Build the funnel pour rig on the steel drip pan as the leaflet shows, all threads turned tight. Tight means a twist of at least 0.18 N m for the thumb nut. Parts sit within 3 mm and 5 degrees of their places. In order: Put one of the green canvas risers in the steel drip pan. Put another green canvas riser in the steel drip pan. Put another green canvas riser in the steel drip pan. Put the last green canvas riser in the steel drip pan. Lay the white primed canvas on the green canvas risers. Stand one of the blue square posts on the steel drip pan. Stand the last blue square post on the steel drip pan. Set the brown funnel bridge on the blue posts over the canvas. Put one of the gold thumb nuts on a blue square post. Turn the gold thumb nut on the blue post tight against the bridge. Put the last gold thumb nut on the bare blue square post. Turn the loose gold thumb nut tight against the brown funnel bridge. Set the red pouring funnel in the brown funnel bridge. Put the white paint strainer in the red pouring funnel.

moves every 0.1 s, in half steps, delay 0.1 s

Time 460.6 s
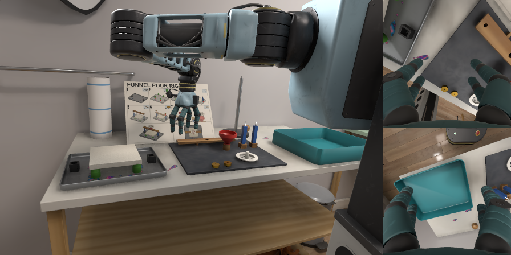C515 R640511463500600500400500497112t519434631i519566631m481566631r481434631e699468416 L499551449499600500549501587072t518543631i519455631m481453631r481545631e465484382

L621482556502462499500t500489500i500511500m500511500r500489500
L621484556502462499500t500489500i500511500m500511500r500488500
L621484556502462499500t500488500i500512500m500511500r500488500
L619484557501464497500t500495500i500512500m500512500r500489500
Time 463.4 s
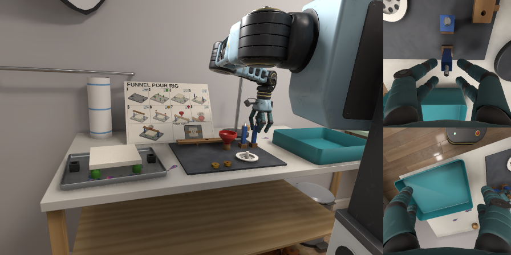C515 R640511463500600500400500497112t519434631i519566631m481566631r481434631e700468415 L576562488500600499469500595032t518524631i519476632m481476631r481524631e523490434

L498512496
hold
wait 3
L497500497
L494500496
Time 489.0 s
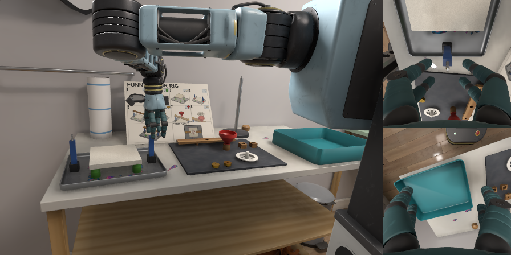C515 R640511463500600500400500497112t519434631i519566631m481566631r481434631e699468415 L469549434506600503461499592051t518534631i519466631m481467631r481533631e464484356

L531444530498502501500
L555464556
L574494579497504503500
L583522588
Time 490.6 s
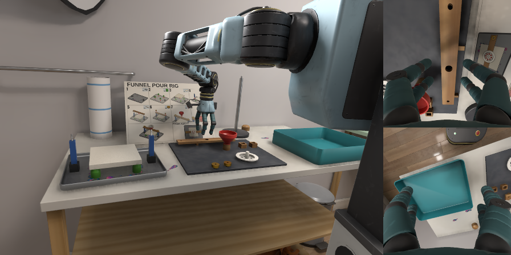C515 R640511463500600500400500497112t519434631i519566631m481566631r481434631e699468415 L516564486500600499469501595051t518534631i519466631m481467631r481534631e487488418

hold
hold
hold
hold
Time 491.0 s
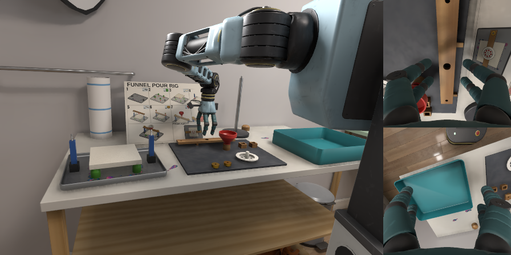C515 R640511463500600500400500497112t519434631i519566631m481566631r481434631e699468415 L516565487500600500469500595051t518534631i519466631m481467631r481534631e487488418

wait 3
L498498496
hold
L499498498
hold
hold
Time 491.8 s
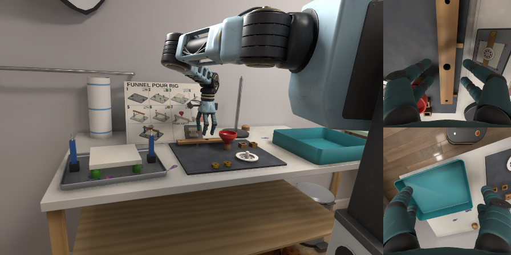C515 R640511463500600500400500497112t519434631i519566631m481566631r481434631e699468415 L516564486500600500469500595051t518534631i519466631m481467631r481534631e487488418

L499514498
L499530498
L501544497
L501550497
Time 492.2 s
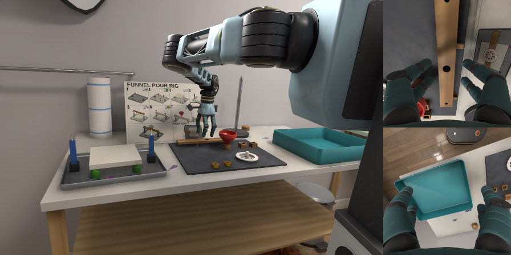C515 R640511463500600500400500497112t519434631i519566631m481566631r481434631e699468415 L516569487500600500469500595051t518534631i519466631m481467631r481534631e488490419

L501544497
L501534497
L499518498
hold
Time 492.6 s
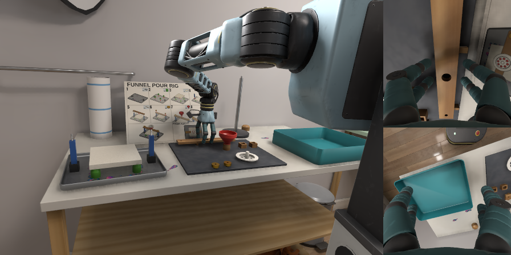C515 R640511463500600500400500497112t519434631i519566631m481566631r481434631e699468415 L516576487500600500469500595051t518534631i519466631m481467631r481534631e490493420

hold
hold
L501498497t500494500i500506500m500506500r500494500
Lt500488500i500512500m500512500r500488500
Lt500488500
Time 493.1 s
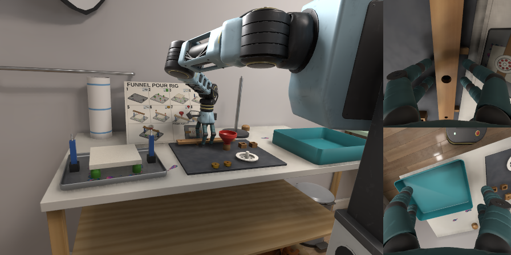C515 R640511463500600500400500497112t519434631i519566631m481566631r481434631e699468415 L516576487500600500469500595042t518529631i519471631m481471631r481529631e490493420

Lt500498500i500504500m500504500r500496500
Lt500495498i500510497m500511497r500490497
Lt500489496i500520493m500520493r500481494
Lt500485495i500523492m500523492r500477492
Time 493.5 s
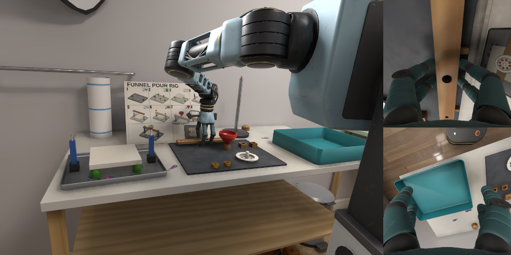C515 R640511463500600500400500497112t519434631i519566631m481566631r481434631e699468415 L516576487500600500469500595032t518524630i519476630m481476630r481524630e489493420

hold
Lt500487496
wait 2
L499474498
L498448495
L488418488
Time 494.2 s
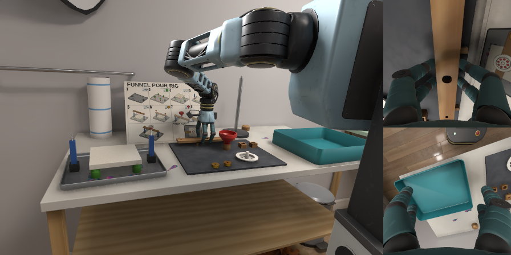C515 R640511463500600500400500497112t519434631i519566631m481566631r481434631e699468415 L515572486500600500469500595032t518524630i519476630m481476630r481524630e488492419

L477400477
L456400460500498500500
L436414445
L420438433
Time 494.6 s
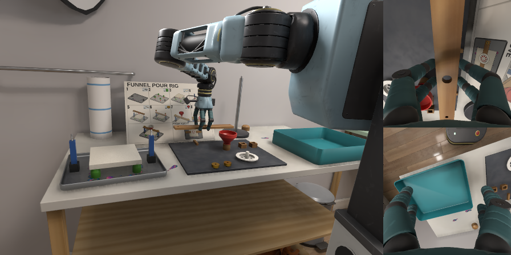C515 R640511463500600500400500497112t519434631i519566631m481566631r481434631e700468415 L509556481500600501468499595032t518524630i519476630m481476630r481524630e479485411

L410458424498498501500
L405474419498496501500
L405482417
L404486416
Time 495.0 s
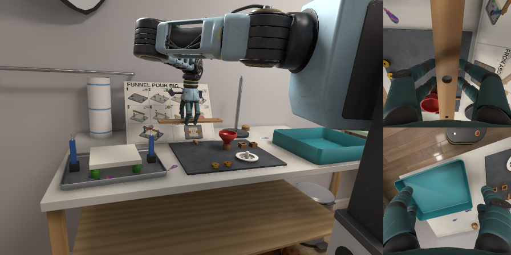C515 R640511463500600500400500497112t519434631i519566631m481566631r481434631e699468415 L493550468500600501466499594032t518524630i519476630m481476630r481524630e469483395

L404486416498498501500
L404486416498496501500
L405486417
L405486417
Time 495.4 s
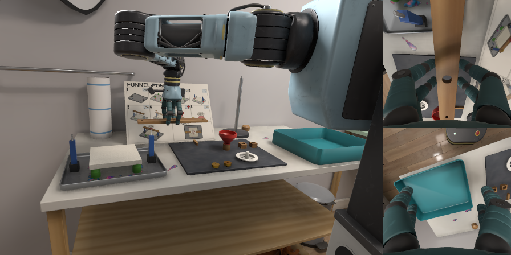C515 R640511463500600500400500497112t519434631i519566631m481566631r481434631e699468415 L475547453500600501465499594032t518524630i519476630m481476630r481524630e464484377

L405486417498498501500
L405484417498496501500
L405484417
L405486417e508508433
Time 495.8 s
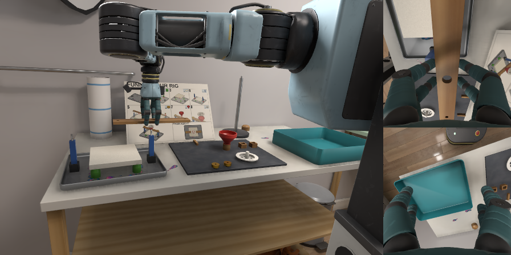C515 R640511463500600500400500497112t519434631i519566631m481566631r481434631e699468415 L458545439500600500463500593032t518524630i519476630m481476630r481524630e463484362

L405486419500498500500e509512441
L408490420500496500500
L414496424
L433508438
